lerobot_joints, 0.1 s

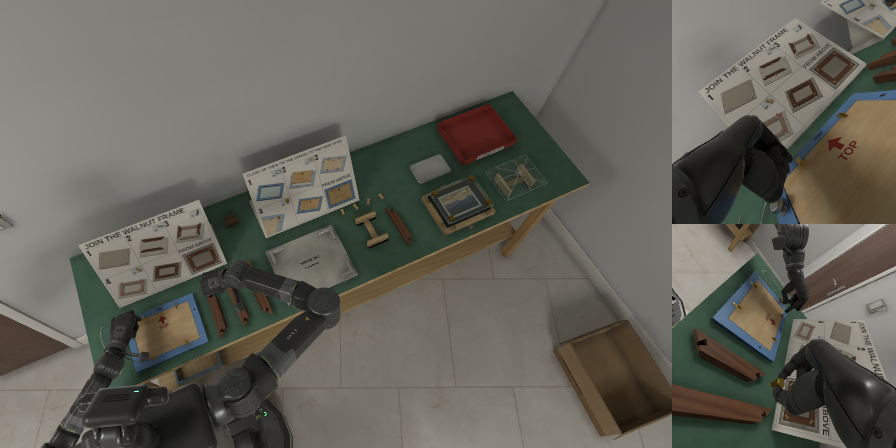R joints 67 69 -81 113 91 -42 -48, 430 -235 133, 30 -5 -95, 18 98 0, 4, tips 15 33 123, 16 59 126, 6 45 63, -10 43 56, -22 42 51. L joints 18 30 -48 109 -4 -42 42, 472 60 47, 42 -19 -89, -81 36 -46, 0, tips 21 -44 80, 17 -48 124, 6 -44 74, -10 -40 66, -22 -39 60. Torso joints 391. Base. Camera -244 -359 1709, 41 -21 -89, -43 -90 1
{"right_j1.pos": 66.9, "right_j2.pos": 69.0, "right_j3.pos": -80.9, "right_j4.pos": 112.5, "right_j5.pos": 90.5, "right_j6.pos": -42.5, "right_j7.pos": -48.2, "right_grip.pos": 4, "right_thumb_x.pos": 15.2, "right_thumb_y.pos": 33.5, "right_thumb_z.pos": 123.4, "right_index_x.pos": 15.6, "right_index_y.pos": 59.0, "right_index_z.pos": 125.6, "right_middle_x.pos": 6.4, "right_middle_y.pos": 45.2, "right_middle_z.pos": 62.9, "right_ring_x.pos": -9.9, "right_ring_y.pos": 43.3, "right_ring_z.pos": 56.0, "right_little_x.pos": -22.0, "right_little_y.pos": 42.2, "right_little_z.pos": 50.7, "left_j1.pos": 17.8, "left_j2.pos": 30.3, "left_j3.pos": -47.6, "left_j4.pos": 109.2, "left_j5.pos": -3.8, "left_j6.pos": -42.2, "left_j7.pos": 42.0, "left_grip.pos": 0, "left_thumb_x.pos": 21.1, "left_thumb_y.pos": -44.0, "left_thumb_z.pos": 80.2, "left_index_x.pos": 17.2, "left_index_y.pos": -47.7, "left_index_z.pos": 124.5, "left_middle_x.pos": 6.1, "left_middle_y.pos": -43.5, "left_middle_z.pos": 74.4, "left_ring_x.pos": -10.0, "left_ring_y.pos": -40.0, "left_ring_z.pos": 66.4, "left_little_x.pos": -21.9, "left_little_y.pos": -38.5, "left_little_z.pos": 59.7, "t1.pos": 391.1, "forward.pos": 0.0, "left.pos": 0.0, "turn_left.pos": 0.0}

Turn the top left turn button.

{"right_j1.pos": 66.7, "right_j2.pos": 68.3, "right_j3.pos": -81.4, "right_j4.pos": 113.5, "right_j5.pos": 86.3, "right_j6.pos": -41.5, "right_j7.pos": -42.6, "right_grip.pos": 0, "right_thumb_x.pos": 16.9, "right_thumb_y.pos": 47.2, "right_thumb_z.pos": 118.7, "right_index_x.pos": 17.7, "right_index_y.pos": 45.2, "right_index_z.pos": 120.6, "right_middle_x.pos": 6.4, "right_middle_y.pos": 45.1, "right_middle_z.pos": 62.7, "right_ring_x.pos": -10.1, "right_ring_y.pos": 43.1, "right_ring_z.pos": 56.0, "right_little_x.pos": -21.7, "right_little_y.pos": 42.3, "right_little_z.pos": 50.6, "left_j1.pos": 18.8, "left_j2.pos": 31.3, "left_j3.pos": -48.7, "left_j4.pos": 109.5, "left_j5.pos": -1.8, "left_j6.pos": -41.9, "left_j7.pos": 40.8, "left_grip.pos": 0, "left_thumb_x.pos": 21.5, "left_thumb_y.pos": -44.7, "left_thumb_z.pos": 80.6, "left_index_x.pos": 17.0, "left_index_y.pos": -47.6, "left_index_z.pos": 124.8, "left_middle_x.pos": 6.6, "left_middle_y.pos": -43.8, "left_middle_z.pos": 74.5, "left_ring_x.pos": -10.1, "left_ring_y.pos": -40.2, "left_ring_z.pos": 66.5, "left_little_x.pos": -21.9, "left_little_y.pos": -38.1, "left_little_z.pos": 60.4, "t1.pos": 391.1, "forward.pos": 0.0, "left.pos": 0.0, "turn_left.pos": 0.0}
